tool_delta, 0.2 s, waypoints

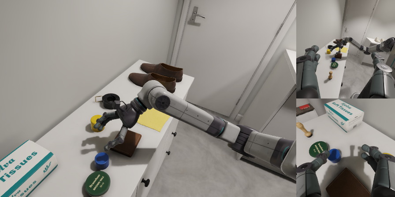R -99 510 400, -70 61 -38, -47 0 88, 79, tips 0 -49 145, 12 47 146, -12 48 146. L -133 249 -17, 31 7 95, 94 -15 -30, 126, tips 0 75 145, 12 -74 147, -12 -74 147. Camera 603, 7 63 77, 99 -11 0

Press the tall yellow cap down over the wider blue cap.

R491534491485502510501t500500500i500500500m500500500 L500500500500500500500
